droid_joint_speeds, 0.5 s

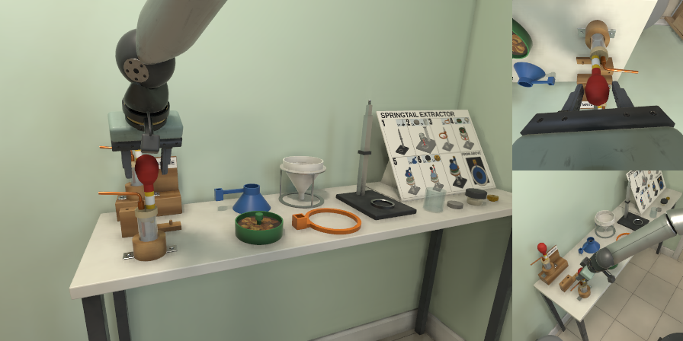R joints 14 36 41 102 -66 28 -119, 657 162 178, 55 8 -83, -13 99 0, 54. Torso joints 470. Base. Camera 80 143 316, 91 -32 -25, -33 -94 1

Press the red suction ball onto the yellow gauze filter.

[0.14, -0.19, 0.14, 0.13, 0.18, 0.03, -0.11, 0.15, 0.000, 0.000, 0.000, 0.000]
